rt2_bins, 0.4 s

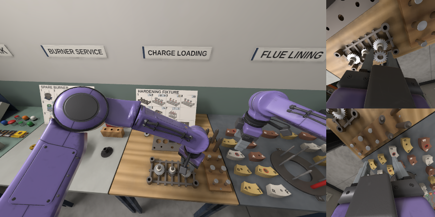R 440 -311 1067, 0 0 -100, 92 -39 0, 66. L 373 -96 953, 0 -1 -100, -62 -78 0, 38. Base. Camera 136 5 1483, 77 5 -63, 7 -100 0

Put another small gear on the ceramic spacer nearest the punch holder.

0 128 128 128 128 128 128 77 128 128 108 128 128 128 179 128 128 128
